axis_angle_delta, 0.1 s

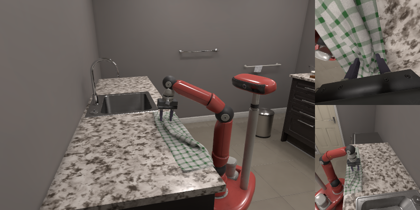R 213 -273 948, -1 -13 -99, 68 -72 9, 47. Camera 1134 317 1415, -77 -54 -33, -57 82 -3

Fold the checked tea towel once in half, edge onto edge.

position: -0.1 -0.1 -1.2; rotation: 0.72 0.33 0.61 0.6
